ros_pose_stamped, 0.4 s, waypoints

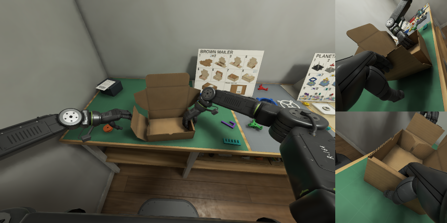R 487 -106 18, -25 -8 -96, -15 99 -4, 4, tips 14 32 103, 17 48 105, 4 49 104, -10 49 101, -23 48 92. L 444 214 93, 22 -38 -90, -45 78 -44, 54, tips 13 -7 104, 18 -73 105, 4 -73 106, -10 -73 102, -24 -74 91. Base. Head 2 47. Camera 130 4 526, 68 2 -73, 4 -100 0
right_pose: {position: {x: 0.4869, y: -0.1059, z: 0.0179}, orientation: {x: 0.072, y: -0.989, z: 0.031, w: 0.129}}
right_gripper: {position: 0.0040}
right_thumb: {thumb_x: 0.0136, thumb_y: 0.0317, thumb_z: 0.1034}
right_index: {index_x: 0.0171, index_y: 0.0481, index_z: 0.1050}
right_middle: {middle_x: 0.0039, middle_y: 0.0485, middle_z: 0.1044}
right_ring: {ring_x: -0.0104, ring_y: 0.0489, ring_z: 0.1012}
right_little: {little_x: -0.0234, little_y: 0.0475, little_z: 0.0918}
left_pose: {position: {x: 0.4436, y: 0.2139, z: 0.0929}, orientation: {x: -0.255, y: 0.941, z: -0.216, w: 0.058}}
left_gripper: {position: 0.0536}
left_thumb: {thumb_x: 0.0127, thumb_y: -0.0065, thumb_z: 0.1043}
left_index: {index_x: 0.0177, index_y: -0.0727, index_z: 0.1052}
left_middle: {middle_x: 0.0036, middle_y: -0.0727, middle_z: 0.1056}
left_ring: {ring_x: -0.0105, ring_y: -0.0729, ring_z: 0.1020}
left_little: {little_x: -0.0236, little_y: -0.0744, little_z: 0.0915}
base: {forward: 0.0000, left: 0.0000, turn_left: 0.000}
head: {pan: 0.036, tilt: 0.822}

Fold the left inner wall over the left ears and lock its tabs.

right_pose: {position: {x: 0.4850, y: -0.1071, z: 0.0104}, orientation: {x: 0.070, y: -0.986, z: 0.033, w: 0.144}}
right_gripper: {position: 0.0000}
right_thumb: {thumb_x: 0.0156, thumb_y: 0.0537, thumb_z: 0.0934}
right_index: {index_x: 0.0171, index_y: 0.0361, index_z: 0.1000}
right_middle: {middle_x: 0.0040, middle_y: 0.0433, middle_z: 0.1022}
right_ring: {ring_x: -0.0102, ring_y: 0.0477, ring_z: 0.1003}
right_little: {little_x: -0.0225, little_y: 0.0457, little_z: 0.0908}
left_pose: {position: {x: 0.4540, y: 0.1349, z: 0.0969}, orientation: {x: -0.193, y: 0.927, z: -0.314, w: 0.065}}
left_gripper: {position: 0.0539}
left_thumb: {thumb_x: 0.0130, thumb_y: -0.0059, thumb_z: 0.1043}
left_index: {index_x: 0.0180, index_y: -0.0736, index_z: 0.1052}
left_middle: {middle_x: 0.0031, middle_y: -0.0725, middle_z: 0.1049}
left_ring: {ring_x: -0.0105, ring_y: -0.0727, ring_z: 0.1020}
left_little: {little_x: -0.0235, little_y: -0.0743, little_z: 0.0915}
